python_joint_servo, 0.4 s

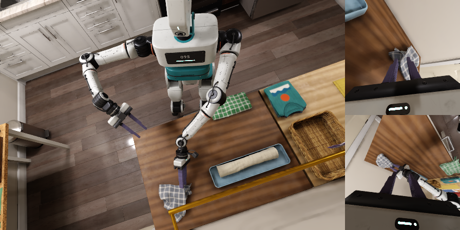R joints 95 76 -85 108 115 -55 -27, 513 -239 1058, 43 61 -67, -82 57 0, 44. L joints 78 -13 -119 34 35 -41 -15, 769 -30 850, 87 0 -50, 47 -31 82, 31. Torso joints 345. Base. Camera 754 67 1976, -34 -14 -93, -3 99 -14
right.servo_j([1.663, 1.332, -1.478, 1.891, 2.001, -0.968, -0.476])
right.gripper.move(0.044)
left.servo_j([1.363, -0.223, -2.084, 0.589, 0.604, -0.713, -0.255])
left.gripper.move(0.031)
torso.move(0.345)
base.move(0.000, 0.000, 0.000)

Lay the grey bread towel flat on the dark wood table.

left.servo_j([1.334, -0.250, -2.081, 0.506, 0.613, -0.673, -0.286])
